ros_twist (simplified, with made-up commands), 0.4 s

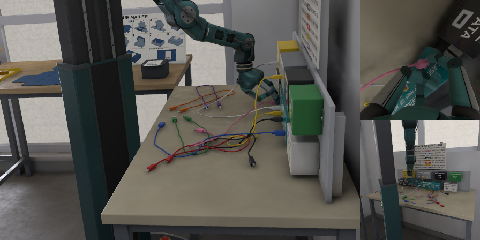R 265 476 42, 52 42 -75, 56 49 67, 39, tips 0 29 107, 24 14 152, -23 13 152. Base. Camera 1246 -815 554, -72 62 -33, 67 74 -7

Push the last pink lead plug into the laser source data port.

twist: {linear: {x: -0.012, y: -0.011, z: 0.021}, angular: {x: 0.00, y: 0.00, z: 0.00}}
gripper: {position: 0.037}
thumb: {thumb_x: 0.000, thumb_y: 0.000, thumb_z: 0.000}
index: {index_x: 0.000, index_y: 0.000, index_z: 0.000}
middle: {middle_x: 0.000, middle_y: 0.000, middle_z: 0.000}
cmd_vel: {linear: {x: 0.000, y: 0.000}, angular: {z: 0.000}}
